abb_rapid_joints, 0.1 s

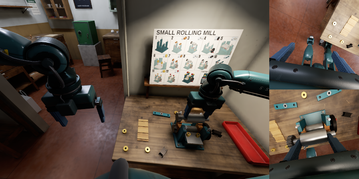R joints 99 75 -100 122 -89 88 59, 367 -320 175, 0 0 -100, -20 -98 0, 76. L joints 143 34 -127 126 -54 66 -110, 330 129 270, -1 0 -100, 0 -100 0, 110. Torso joints 427. Base. Camera 115 -11 548, 78 -9 -61, -12 -99 0
T_ROB_R: MoveAbsJ [99.3,75.2,-100.1,122.3,-88.7,88.1,58.6], vmax, fine, tool0;
T_ROB_R: g_MoveTo 75.8;
T_ROB_L: MoveAbsJ [142.9,33.7,-127.4,126.0,-54.4,66.2,-110.1], vmax, fine, tool0;
T_ROB_L: g_MoveTo 110.0;
Set_torso [427.2];
Set_base [0.0,0.0,0.0];

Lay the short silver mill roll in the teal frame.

T_ROB_R: MoveAbsJ [97.1,76.0,-100.9,122.1,-90.8,85.9,57.8], vmax, fine, tool0;
T_ROB_R: g_MoveTo 65.9;
T_ROB_L: MoveAbsJ [143.0,33.9,-127.5,126.2,-54.4,66.2,-110.1], vmax, fine, tool0;
